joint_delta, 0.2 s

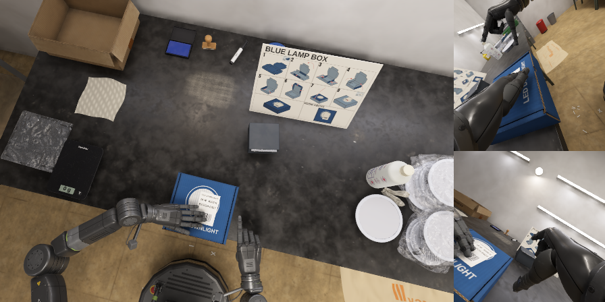R joints 49 62 -51 133 -4 -45 75, 524 -165 151, 70 27 -66, 64 17 75, 72, tips 15 -12 123, 15 106 124, 6 43 74, -10 40 66, -21 39 60. L joints 73 39 -67 94 97 -60 -39, 507 66 34, 4 -14 -99, -12 98 -14, 29, tips 55 -104 74, 26 -142 100, 4 -154 101, -18 -147 95, -40 -123 85. Torso joints 204. Base. Camera 564 -107 1113, 22 5 -97, 23 -97 0

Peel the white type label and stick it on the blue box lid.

R594600454447703672394501t500500500i500500500m500500500r500500500l500500499 L497496498494498501496499t500500500i500497496m500500500r500501502 B500500500
